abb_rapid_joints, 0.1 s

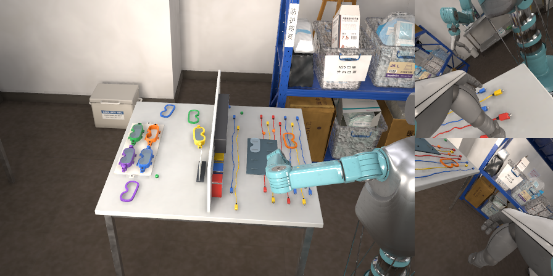R joints 31 17 -63 111 -5 -102 79, 405 -73 92, 0 0 -100, 95 -33 -1, 60, tips 15 9 125, 21 84 126, 4 84 125. L joints 43 70 -64 94 111 -57 -82, 370 331 92, 0 0 -100, -6 100 0, 72, tips 15 12 123, 15 -106 123, 6 -44 74. Torso joints 389. Base. Camera -975 1032 1483, 78 -16 -60, -20 -98 1
T_ROB_R: MoveAbsJ [31.1,17.0,-62.7,111.2,-4.6,-102.4,78.8], vmax, fine, tool0;
T_ROB_R: g_MoveTo 60.1;
T_ROB_R: Set_thumb [15.1,9.1,124.7];
T_ROB_R: Set_index [21.2,84.2,125.8];
T_ROB_R: Set_middle [4.1,84.0,125.3];
T_ROB_L: MoveAbsJ [42.7,70.1,-64.1,94.4,111.3,-56.8,-81.6], vmax, fine, tool0;
T_ROB_L: g_MoveTo 71.9;
T_ROB_L: Set_thumb [15.2,12.2,122.9];
T_ROB_L: Set_index [15.4,-105.9,123.5];
T_ROB_L: Set_middle [6.1,-43.5,73.8];
Set_torso [388.7];
Set_base [0.0,0.0,0.0];

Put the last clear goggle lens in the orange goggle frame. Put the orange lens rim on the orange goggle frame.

T_ROB_R: MoveAbsJ [31.1,16.9,-62.8,111.2,-4.7,-102.5,78.9], vmax, fine, tool0;
T_ROB_R: Set_thumb [15.3,9.9,124.6];
T_ROB_R: Set_index [21.2,84.5,125.8];
T_ROB_R: Set_middle [4.1,84.3,125.3];
T_ROB_L: MoveAbsJ [42.7,70.2,-64.1,94.4,111.5,-56.8,-81.7], vmax, fine, tool0;
T_ROB_L: g_MoveTo 71.8;
T_ROB_L: Set_thumb [15.9,11.4,123.1];
T_ROB_L: Set_index [15.6,-105.4,124.3];
T_ROB_L: Set_middle [6.1,-43.6,73.1];
Set_base [17.0,-26.4,0.8];
